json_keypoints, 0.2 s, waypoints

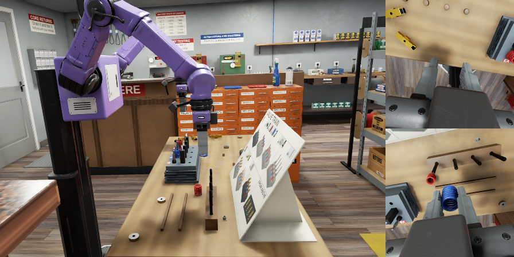R 486 -419 202, 0 -1 -100, -9 -100 1, 26. L 427 146 229, 0 0 -100, -10 -99 0, 38. Base. Camera 439 -1238 474, 2 97 -25, 100 -3 -5
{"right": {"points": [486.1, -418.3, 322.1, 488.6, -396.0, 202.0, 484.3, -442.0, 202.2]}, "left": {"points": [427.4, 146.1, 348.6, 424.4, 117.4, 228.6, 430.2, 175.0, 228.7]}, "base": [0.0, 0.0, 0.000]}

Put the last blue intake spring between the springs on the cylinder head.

{"right": {"points": [468.8, -348.4, 332.1, 469.8, -338.2, 212.1, 467.8, -358.5, 212.1]}, "left": {"points": [427.4, 145.6, 347.9, 425.3, 117.0, 227.8, 430.5, 174.7, 228.0]}, "base": [-0.1, 0.0, 0.000]}
